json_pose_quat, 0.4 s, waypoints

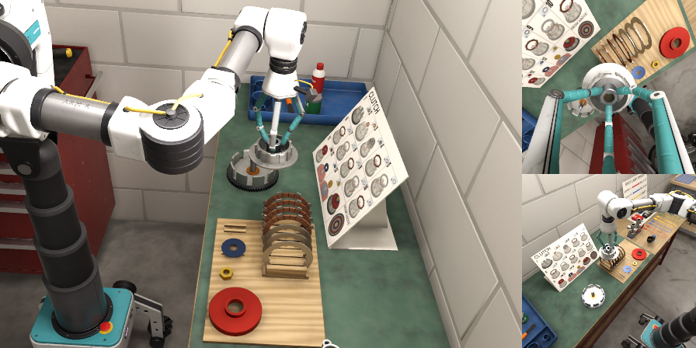R 588 22 280, 0 0 -100, -92 -40 1, 28, tips 0 -20 198, 16 12 198, -19 10 199. Base. Camera 531 -932 977, 2 77 -64, 100 2 7
{"arm": {"position": [0.588, 0.022, 0.280], "rotation": [0.003, 0.835, -0.550, -0.001], "gripper": 0.028, "thumb": [0.000, -0.020, 0.198], "index": [0.016, 0.012, 0.198], "middle": [-0.019, 0.010, 0.199]}, "base": [0.000, 0.000, 0.000]}

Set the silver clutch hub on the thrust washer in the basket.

{"arm": {"position": [0.565, 0.124, 0.243], "rotation": [0.001, 0.861, -0.508, -0.002], "gripper": 0.031, "thumb": [0.000, 0.011, 0.186], "index": [-0.024, -0.013, 0.176], "middle": [0.024, -0.015, 0.175]}}
